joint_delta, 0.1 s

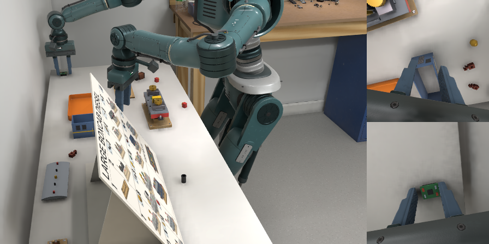R joints 80 18 -103 27 100 -74 -81, 633 -278 867, 0 0 -100, 100 1 0, 36. L joints 77 56 -84 112 -101 83 25, 439 230 948, 8 -5 -100, 51 86 0, 36. Torso joints 437. Base. Camera 506 1295 1485, -20 -85 -49, -97 23 0

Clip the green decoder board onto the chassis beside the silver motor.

R501501500502500500501464 L499480492406462471689500 B500500500
